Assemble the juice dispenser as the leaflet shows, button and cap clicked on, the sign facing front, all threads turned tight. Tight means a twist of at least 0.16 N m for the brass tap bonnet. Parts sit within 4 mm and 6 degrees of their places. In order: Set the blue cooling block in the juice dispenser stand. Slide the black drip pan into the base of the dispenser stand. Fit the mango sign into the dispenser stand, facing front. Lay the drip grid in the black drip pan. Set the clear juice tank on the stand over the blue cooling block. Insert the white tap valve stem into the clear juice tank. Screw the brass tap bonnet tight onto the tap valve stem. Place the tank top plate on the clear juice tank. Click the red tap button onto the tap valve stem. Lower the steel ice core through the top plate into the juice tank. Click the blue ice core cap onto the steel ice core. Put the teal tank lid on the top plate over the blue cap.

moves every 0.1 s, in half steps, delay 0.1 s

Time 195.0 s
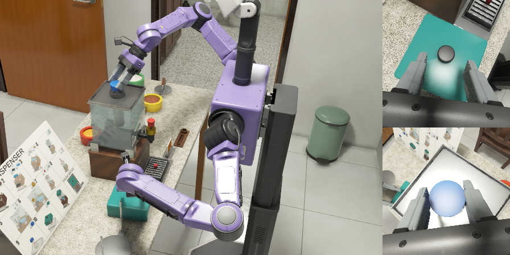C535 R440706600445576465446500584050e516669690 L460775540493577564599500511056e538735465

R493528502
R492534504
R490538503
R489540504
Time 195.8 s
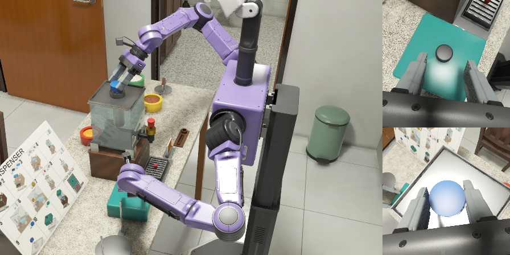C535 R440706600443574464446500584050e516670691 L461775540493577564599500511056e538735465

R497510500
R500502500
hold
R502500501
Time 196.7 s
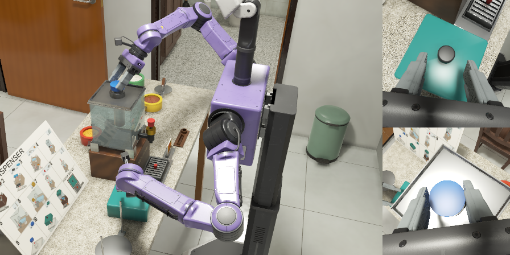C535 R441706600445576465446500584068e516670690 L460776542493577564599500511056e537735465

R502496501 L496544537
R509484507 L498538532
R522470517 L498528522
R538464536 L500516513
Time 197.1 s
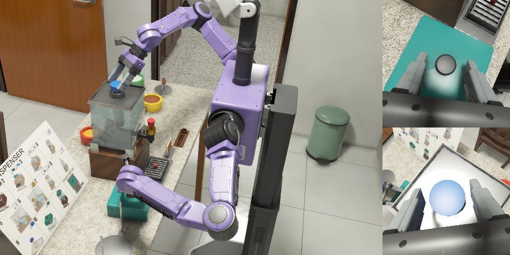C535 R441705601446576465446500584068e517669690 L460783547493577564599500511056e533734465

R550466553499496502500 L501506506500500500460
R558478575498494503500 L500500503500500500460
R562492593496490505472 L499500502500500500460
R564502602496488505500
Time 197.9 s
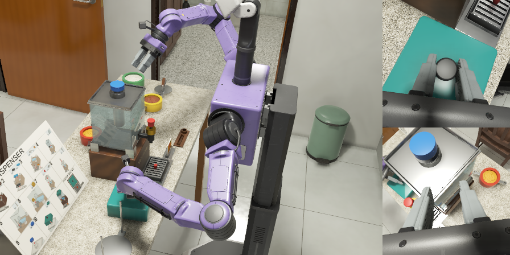C535 R460700627445573458439500579040e540679714 L460785549493577564599500511030e531734465

R540508562499492502500
R523506536
hold
hold
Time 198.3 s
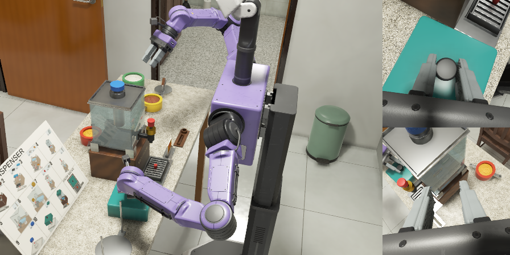C535 R468701639446571454435500576040e553688722 L460785549493577564599500511030e531734465

hold
hold
L496474502
L492446504
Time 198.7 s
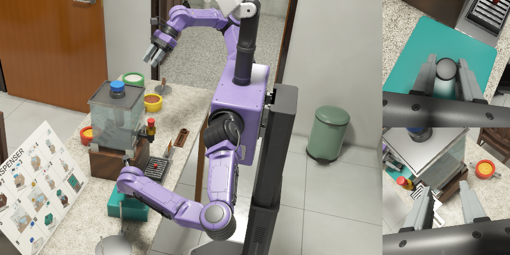C535 R468702639447571454435500576040e553688722 L460785549493577564599500511030e531734465

L483412509499502502500
L474392513500504500500
L468380515502506501500
L463376517502506501500
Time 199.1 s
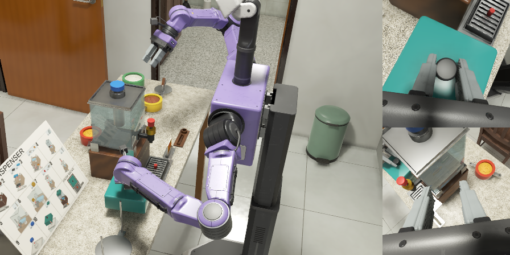C535 R468702639447571455435500576040e553688722 L456770550494577564600500510030e525728464

L465374515
L468374511
L472372506500502500500
L475372503
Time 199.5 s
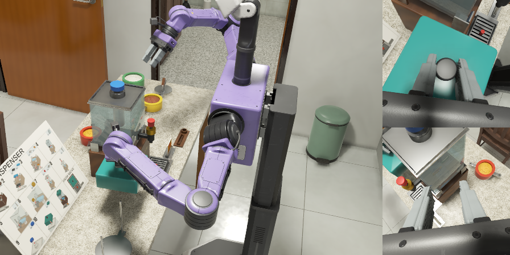C535 R468702639447571455435500576040e553688722 L451750552495577564600500508030e517720464

L476370501
L476370504
L477370507e472424516
L477372510e470426522
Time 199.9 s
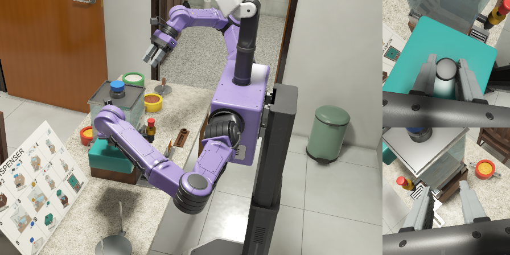C535 R468702639447571455435500576040e553688722 L446725553496577564600500507030e510702466

L481374518502502501500
L482374526
L485378542
L486384556
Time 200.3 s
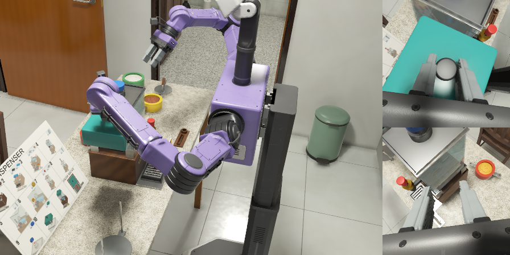C535 R468702639447571455435500576040e553688722 L443705555496577564600500506030e506692470

L492398578
L495412593
L498432608502502501500
L501446618
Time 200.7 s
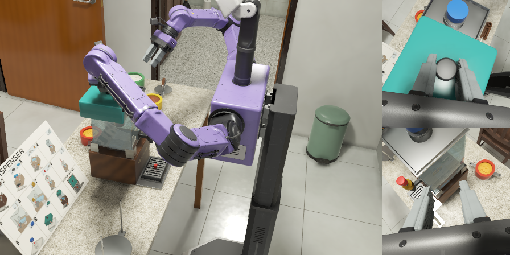C535 R468702639447571455435500576040e553688722 L441685570496577564600500506030e498673483

L504460623
L506470625500502500500
L506488617
L505508603
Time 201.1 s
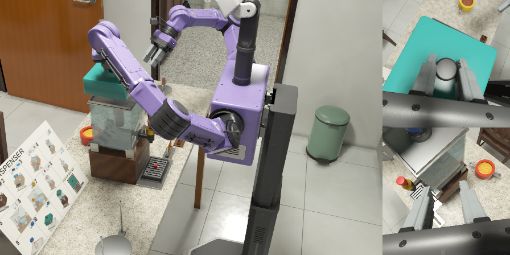C535 R468702639447572455435500576040e553688722 L441678589497577564600500504030e494666494

L501540572502500501500
L500568538
L498578512e491518485
L500570497
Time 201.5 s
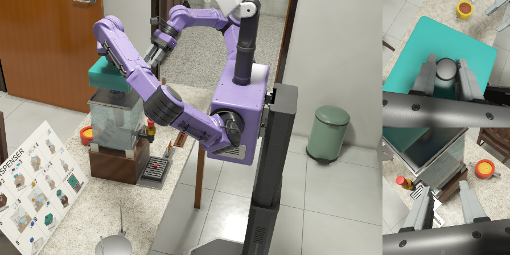C535 R468702640447571454435500576040e553688722 L442685605497577564600500504030e489665501

L501544496
R502500501
L502504501
hold
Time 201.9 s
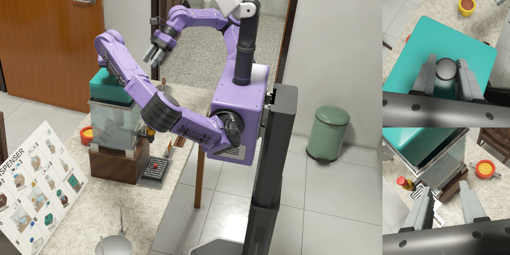C535 R468702639447572455435500576040e553688722 L442693604497577564600500504030e489666500

hold
hold
hold
hold
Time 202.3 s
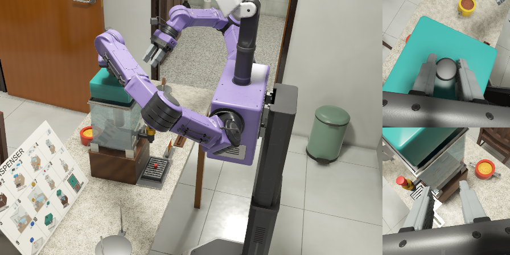C535 R468702640447571455435500576040e553688722 L442693604497577564600500504030e488666500

L501498498
hold
hold
hold
L501500498
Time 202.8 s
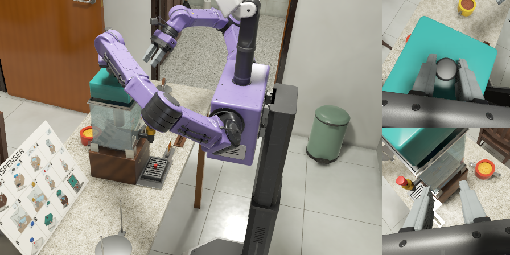C535 R468702640447571455435500576040e553688722 L442693604497577564600500504030e489667500

L501504498
L501508498500502500500
L501510498
L501510498
L501510498
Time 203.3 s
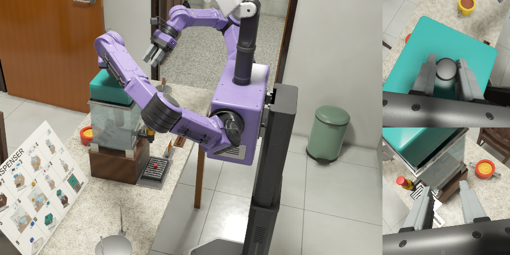C535 R468702640447571455435500576040e553688722 L442694604498577564600500503030e488667499

L501510498
L501510498
L500510500
L500510500
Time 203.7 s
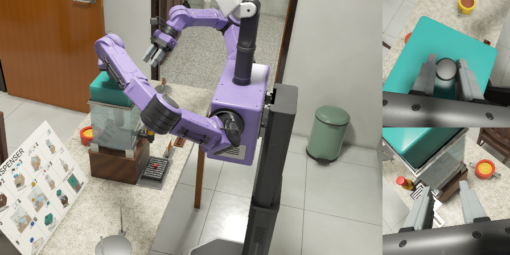C535 R468702640447571455435500576040e553688722 L442696604498577564600500503030e488668499

L500512500
L501512498
L501508498
L500498500
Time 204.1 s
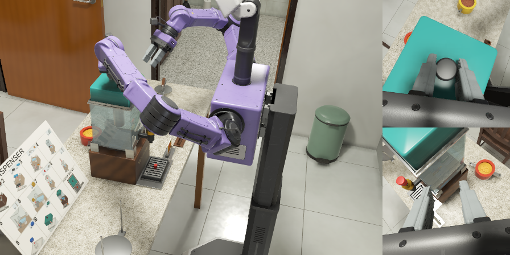C535 R468702640447571455435500576040e553688722 L442698604498576564600500503030e488669498

L500498500
hold
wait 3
L500500500500500500515
hold
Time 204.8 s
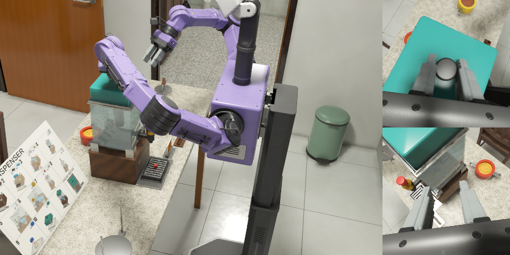C535 R468702640447571455435500576040e553688722 L442698604498577564600500503030e488668498

hold
hold
L501496496
L501482486
L502468471
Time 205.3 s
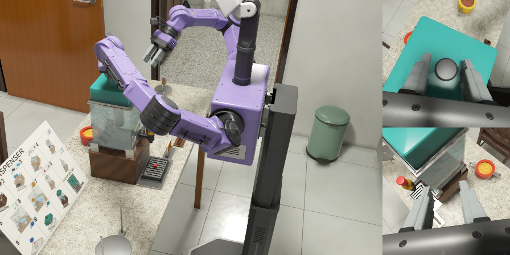C535 R468702640447571455435500576040e553688722 L442698604498577564600500503045e488668499

L509456456
L518452442
L533458429
L548466421
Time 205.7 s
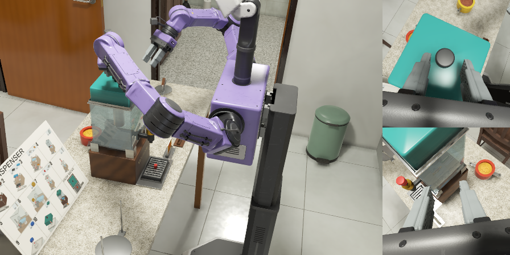C535 R468702640447571454435500576040e553688722 L443691597498577564600500503045e491668495

L557474415500500500500
L558480418500500500524
L549484432
L536490452e520532465
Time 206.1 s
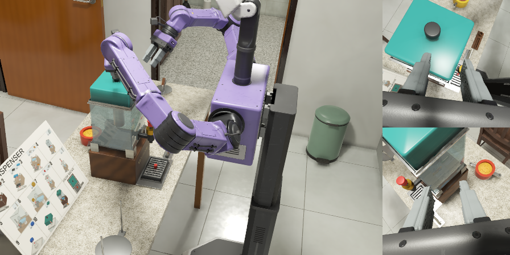C535 R468702640447571454435500576040e553688722 L452686583497576565600501503051e499673483

L518494474e507522482
hold
L501500498
hold
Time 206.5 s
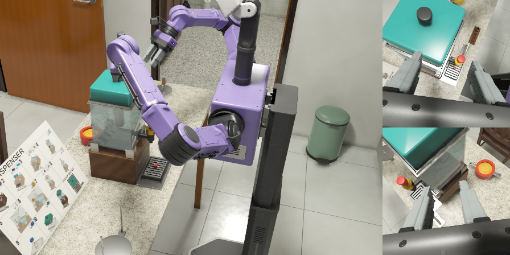C535 R468702639447571455435500576040e553688722 L457684576498576565600501503069e502678478

hold
hold
hold
hold
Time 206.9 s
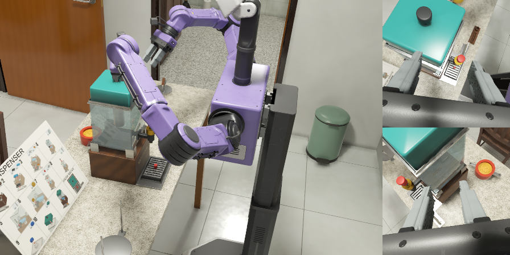C535 R468702640447571455435500576040e553688722 L457684576498577564600500503069e502677478

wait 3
L500500503
hold
hold
L500500500
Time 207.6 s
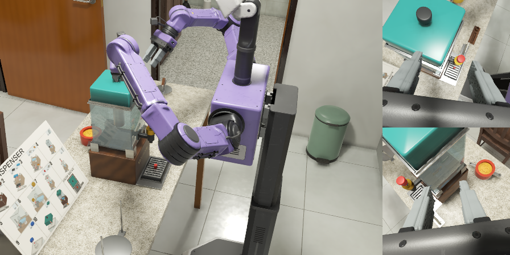C535 R468702640447571455435500576040e553688722 L457684576498577564600500503069e501677479

hold
hold
hold
hold
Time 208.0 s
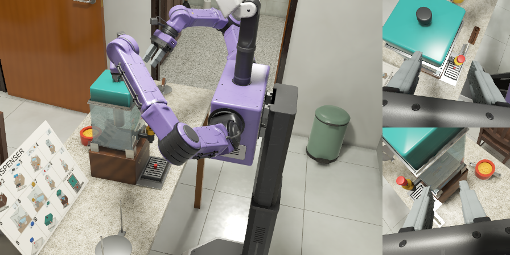C535 R468702640447571455435500576040e553688722 L457684576498577564600500503069e501677479

hold
hold
hold
hold
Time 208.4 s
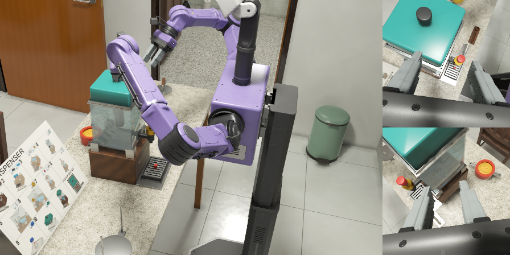C535 R468702640447571455435500576040e553688722 L457684576498577564600500503069e502677479

done
